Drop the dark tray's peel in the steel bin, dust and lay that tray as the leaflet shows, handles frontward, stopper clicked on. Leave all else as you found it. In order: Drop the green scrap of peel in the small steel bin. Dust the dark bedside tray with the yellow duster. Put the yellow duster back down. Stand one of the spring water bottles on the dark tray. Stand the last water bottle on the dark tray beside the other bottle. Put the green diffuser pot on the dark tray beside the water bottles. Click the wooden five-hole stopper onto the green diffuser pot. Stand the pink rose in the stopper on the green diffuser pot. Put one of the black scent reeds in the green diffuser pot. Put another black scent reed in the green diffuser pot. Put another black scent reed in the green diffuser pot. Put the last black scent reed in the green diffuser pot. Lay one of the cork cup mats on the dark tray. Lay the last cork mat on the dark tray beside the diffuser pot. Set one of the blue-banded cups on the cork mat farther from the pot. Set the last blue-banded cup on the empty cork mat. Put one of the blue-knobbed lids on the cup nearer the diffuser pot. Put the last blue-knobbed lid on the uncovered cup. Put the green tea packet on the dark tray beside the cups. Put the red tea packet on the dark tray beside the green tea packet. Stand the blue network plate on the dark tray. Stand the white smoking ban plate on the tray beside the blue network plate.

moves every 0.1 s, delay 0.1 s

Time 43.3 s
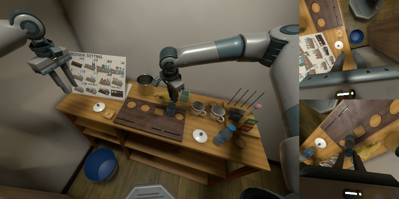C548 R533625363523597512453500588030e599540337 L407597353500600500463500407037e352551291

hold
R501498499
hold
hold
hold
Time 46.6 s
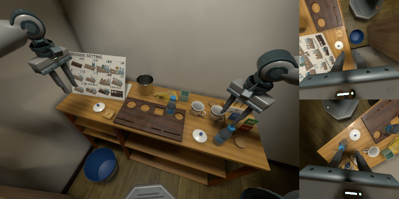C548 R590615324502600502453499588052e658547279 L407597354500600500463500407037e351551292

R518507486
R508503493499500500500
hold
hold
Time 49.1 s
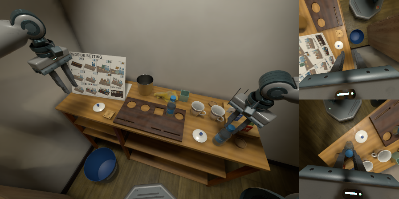C548 R593627318500600500453500588030e662552269 L407597354500600500463500407037e352551292

R499493499
R499483500500500500494e498493503
R493470505e496487511
R485458512
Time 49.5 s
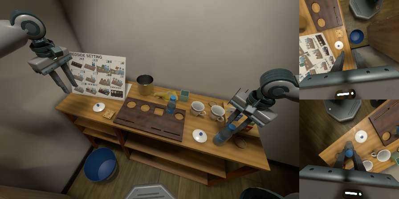C548 R593625318500600500453500588030e662552269 L407598354500600500463500407037e351552292

R473456522
R462464532
R454476539
R449485543
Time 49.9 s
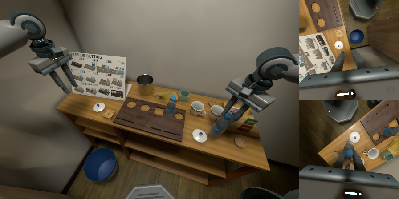C548 R584612326500600500453500588030e658545280 L407597354500600500463500407037e352552292

R448490543e459482565
R447493543e456482561
R447495543
R448497544
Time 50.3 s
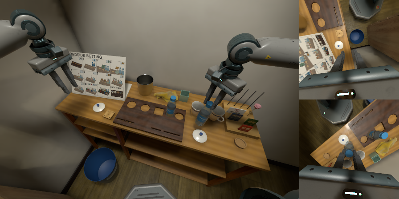C548 R567609340500600499453501588030e645539301 L407598353500600500463500407037e352551292

R450505542
R454516538
R465525529
R479529517
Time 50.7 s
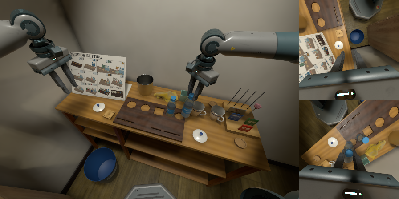C548 R551612354501600499453501588030e629537318 L407597353500600500463500407037e352551292

R491525508
R498515501
hold
hold
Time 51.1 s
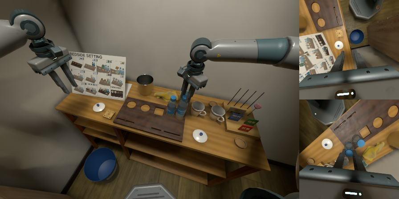C548 R546620358500600500453500588030e623541323 L407597353500600500463500407037e352551291

hold
hold
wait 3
R502499499
hold
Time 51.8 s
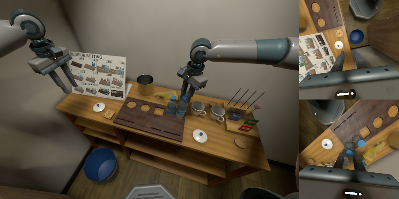C548 R546620358500600500453500588030e624542323 L407597353500600500463500407037e352551291

hold
R500498499
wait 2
R500499498
R501502498
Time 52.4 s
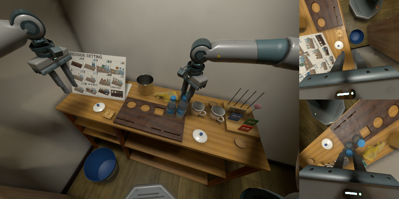C548 R547620358500600500453500588030e624542323 L407597353500600500463500407037e352551291

R501504498
R501505499e497500502
R500505499
R500505499
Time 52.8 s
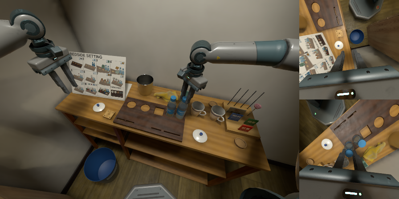C548 R547622357500600500453500588030e624542323 L407597353500600500463500407037e352551291

R500506499
R500506499
R501505499
R501503499
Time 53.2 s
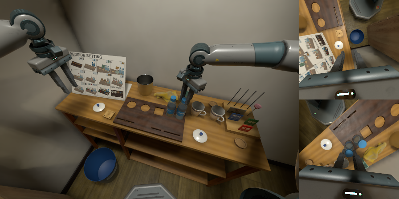C548 R547624358500600500453500588030e624543324 L407597353500600500463500407037e352551291

hold
hold
hold
R500500499500500500514
hold
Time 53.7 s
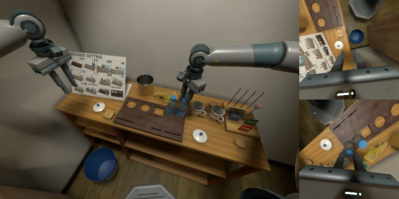C548 R547625358500600500453500588030e624544324 L407597353500600500463500407037e352551292

hold
hold
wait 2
R501488499500500500534
R503477500500501500500
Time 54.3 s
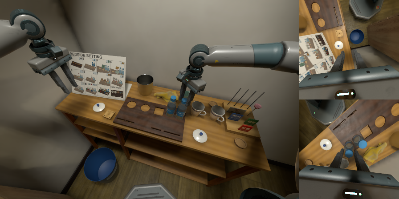C548 R547625358500600500453500588044e623544324 L407597353500600500463500407037e352551292

R514468505500506500500
R527468513500512500500
R537482524500519500500
R540501535500523500500
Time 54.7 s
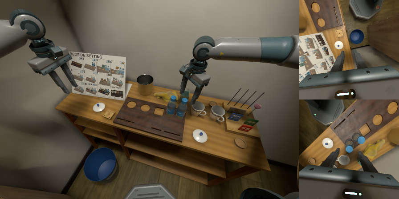C548 R551617359500600500458500591078e626540321 L407597353500600500463500407037e352551292

R534522542500525500500e501512501
R524534547500526500500e490515510
R515541549501527500500
R510544549501527499500
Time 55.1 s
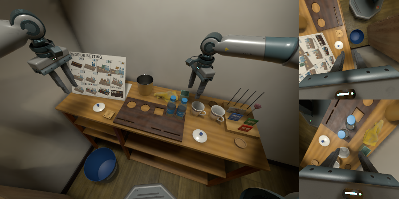C548 R562621373500600499485501599078e628542320 L407597353500600500463500407037e351551292

R507545548501527499500
R505544545501525499500
R503538538502521500500
R501529529502516500500
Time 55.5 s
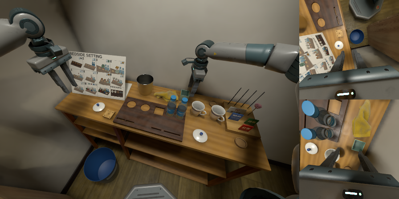C548 R565635389500600499516501599078e620549327 L407597353500600500463500407037e352551292

R500517517
R500508508
hold
hold
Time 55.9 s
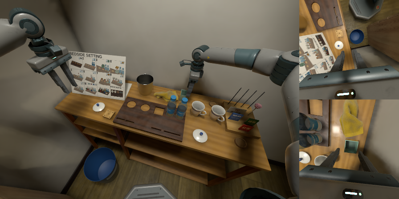C548 R565642396500600499529501596078e615554330 L407597353500600500463500407037e352551291

R500499499
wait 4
R499499499
hold
hold
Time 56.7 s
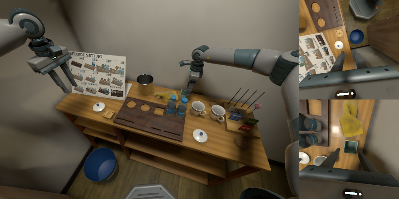C548 R565643397500600500529500596078e615554330 L407597353500600500463500407037e352551291

R500499499
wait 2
R495504503
R490511507500499500500
R490523507
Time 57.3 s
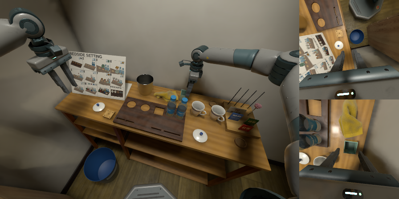C548 R564643397500600500529500596078e614554331 L407597353500600500463500407037e352551292

R494532504
R498532501
R500527499
R500515499
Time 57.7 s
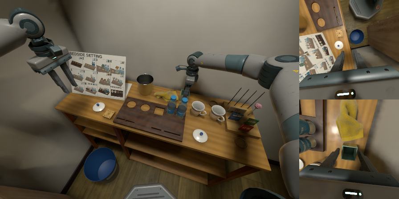C548 R562653399500600500529500596078e610560333 L407597353500600500463500407037e352551291

hold
R500501499
hold
hold
hold
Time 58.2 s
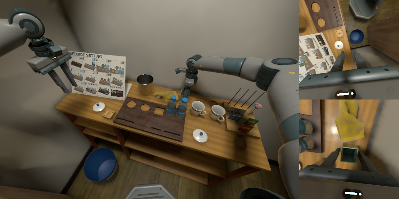C548 R562656399500600500529500596078e609562333 L407597353500600500463500407037e352551291

R500499499500500500476
hold
hold
hold
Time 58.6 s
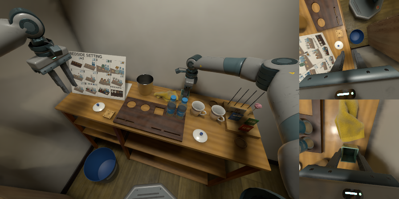C548 R562656399500600500529500596057e609562333 L407597353500600500463500407037e352551291

R500497499
R499488498500500500495
R497476497
R492460493e502476500
R485449487
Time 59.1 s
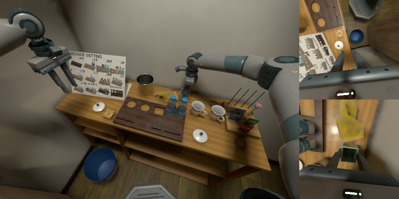C548 R561652398500600500529500596057e610560333 L407597353500600500463500407037e352551291

R478442481
R472442477
R468444474
R465446472
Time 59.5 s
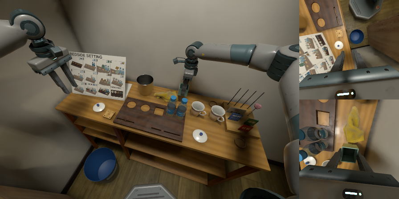C548 R555637394500600501529499596057e611551332 L407597353500600500463500407037e352551291

R462448471
R461450471
R459453470
R457455469
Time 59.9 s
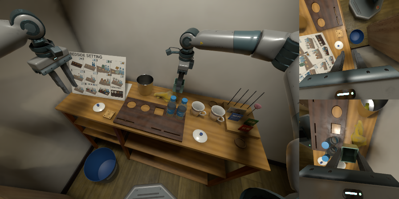C548 R541618384500600500529500596057e609541332 L407597353500600500463500407037e352551291

R453459469e474474508
R452468469e471477509
R453491470
R459518473
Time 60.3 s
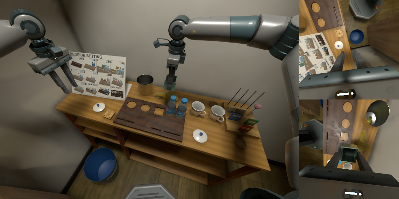C548 R525605374500600500529499596057e602533335 L407597353500600500463500407037e352551291

R470542481
R482557488
R491564493
R497567495
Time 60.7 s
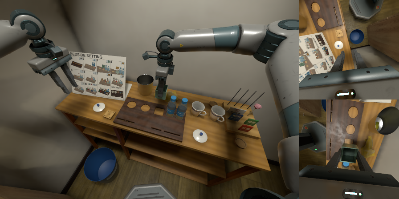C548 R516619368501600500529500596057e595537339 L407598353500600500463500407037e352551291

R499566497e494539505
R500564498e493537505
R501553499e493529503
R501541499e495524502 Le501503503
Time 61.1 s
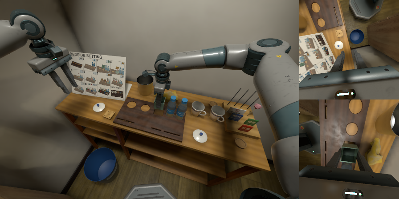C548 R515639367500600500529500596057e592550340 L407598353500600500463500407037e352551291

R501523499
hold
R501502499
hold
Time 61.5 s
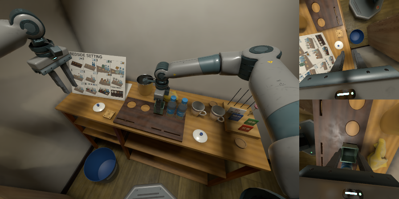C548 R515649367500600500529500596057e591556341 L407597353500600500463500407037e352552291

hold
hold
hold
R502499499
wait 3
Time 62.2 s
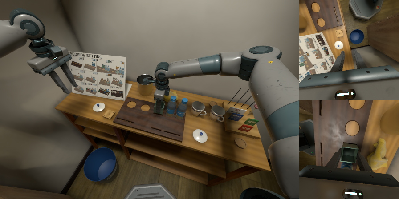C548 R515650367500600500529500596057e592556341 L407597353500600500463500407037e352552291

hold
R500501499500501500500
R500503499
R500505499
R501506499
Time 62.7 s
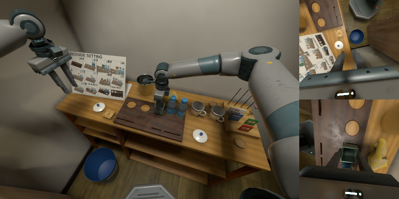C548 R515650367500600500529500596057e591556341 L407597353500600500463500407037e352552291

R501506499
R501506499
R501506499
R501507499
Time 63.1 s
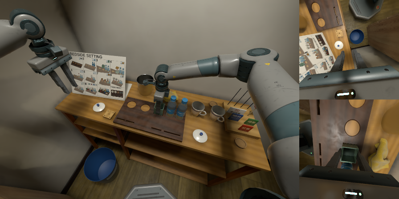C548 R515653367500600500529500596057e591558341 L407597353500600500463500407037e352552291

R501506498
hold
hold
R501501499500500500512
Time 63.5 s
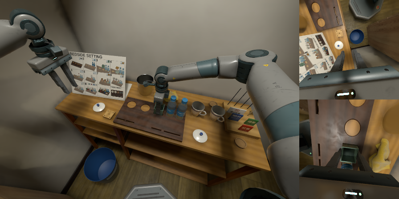C548 R515655367500600500529500596057e591559341 L407597353500600500463500407037e352552291

hold
hold
hold
R501488499 L505507500500500500539
R501476499 L509518502
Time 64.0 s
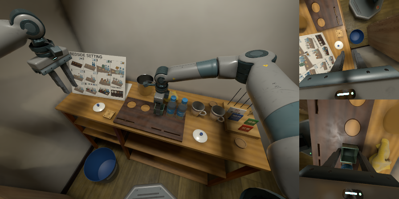C548 R515655367500600500529500596069e591559341 L407597353500600500463500407037e352552291

R501459499 L515533505
R501448499 L519544507500501500500
R503439498 L523552509e512524514
R505436496 L524555509e514526515
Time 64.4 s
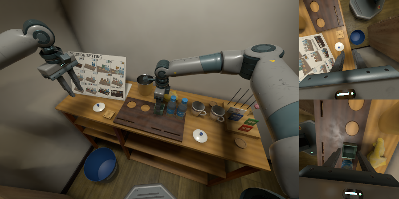C548 R515644367500600500529500596069e592553341 L410607355500600500463500407037e354556294

R509434493 L525557509e515527515
R514436489 L525558509e516528515
R522441484 L525558509e518527516
R531449478 L525557509e519529515
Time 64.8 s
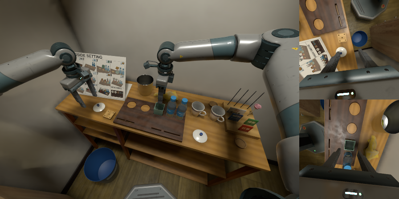C548 R517623366500600501529499596069e597541338 L418626358500600500463500407076e358565298

R541461471 L525555509
R548473466 L523552508
R552481463e552491468 L519544507
R554484462e551493465 L515533505
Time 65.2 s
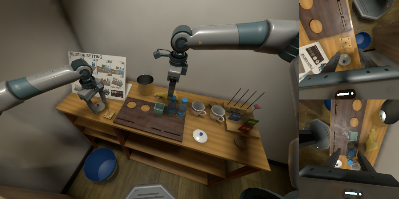C548 R529609358500600501530499596069e610533331 L426645362500600499462499407076e364574303

R554485462e551496462 L509519503
R554485462e550498459
R554486461 L501502500
R553487461
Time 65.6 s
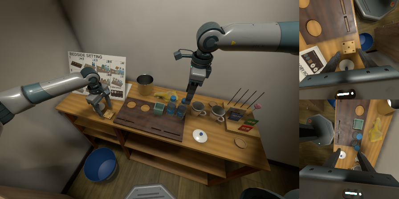C548 R547604345500600501529499596069e627531318 L430654363500600500462500407076e368579305

R553488462
R550488465
R542490470
R531492477
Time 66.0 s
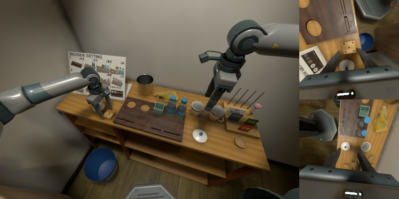C548 R564599333500600501529499596069e643533302 L430654364500600500462500407076e368579305

R519495486
hold
hold
hold
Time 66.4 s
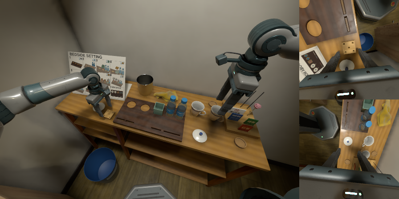C548 R572598328500600500529500596069e650535293 L430654364500600500462500407076e367579306

hold
R499499498
hold
L499499499
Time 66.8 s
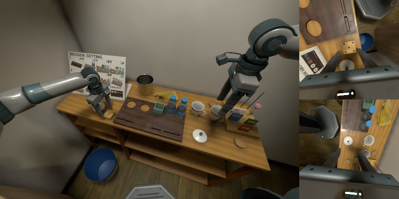C548 R573597328500600500529500596069e650535293 L430654364500600500462500407076e368579305

hold
hold
L506506495500501500500
L511513492
R500499499 L512519492
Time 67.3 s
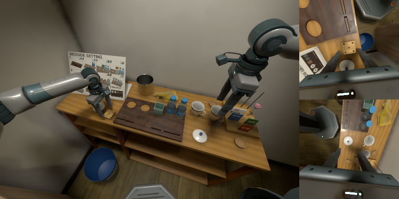C548 R573597328500600500529500596069e650535293 L430655363500600500462500407076e368579305

L507521495
L503516498
L500508499
hold
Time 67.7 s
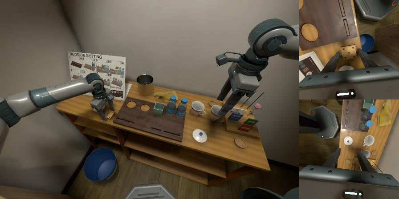C548 R573597328500600500529500596069e650535293 L433661362500600500462500408076e369583306

hold
hold
L500499499500500500468
hold
hold
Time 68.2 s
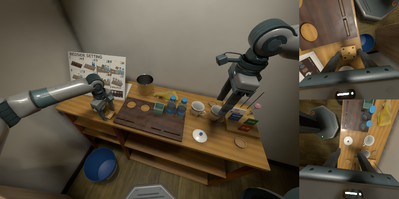C548 R573597328500600500529500596069e650535293 L433661362500600500462500408068e369584306

hold
L500494499
L500484499
L505470500e501486506
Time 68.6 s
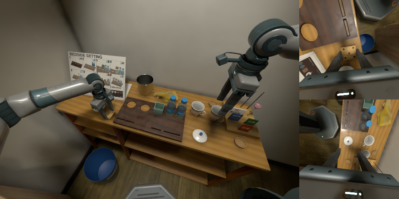C548 R573597328500600500529500596069e650535293 L433661362500600500462500408057e370583306

L513458500500499500500e504479511
L527456501
L543465502500498500500
L556475503
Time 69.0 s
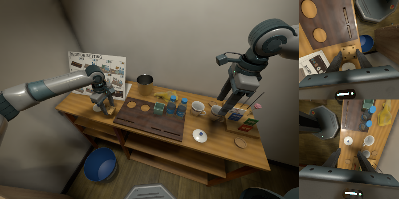C548 R573597328500600500529500596069e650535293 L438648362500600500462500407057e371578309

L562482503500498500500
L564484503500498500500
L565485503e550497530
L565485503501498499500e553495529
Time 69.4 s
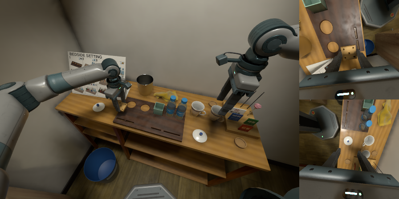C548 R573598328500600500529500596069e649535293 L459642363500600500465500406057e384577318

L565485503501498499500e555494527
L565485503500497499500e556495524
L564485503e558495522
L564486503500498500500e560495519
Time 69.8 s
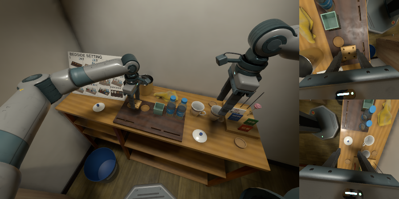C548 R573598327500600500529500596069e649535293 L481638365500600500467500406057e401575328

L565489503501498500500e561495516
L564494503501498500500e563496513
L562501503501498499500e561500509
L551509502501498499500
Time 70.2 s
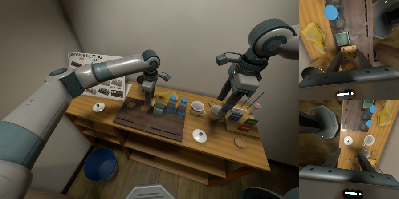C548 R572598327500600500529500596069e649535293 L502635366499600499469499405057e421573334

L534517501
L517518500
L506512499
L501505499
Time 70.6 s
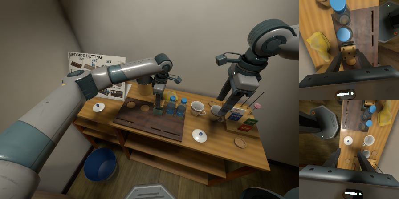C548 R572598327500600500529500596069e649535293 L513640367500600500471500404057e434575335

hold
hold
hold
L499499499
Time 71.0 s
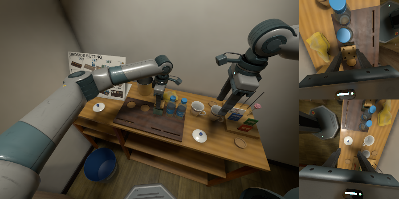C548 R572598327500600500529500596069e649535293 L514641367500600500471500404057e435576335

L499501499
L498504499
L498506499
L499506500
L499506500
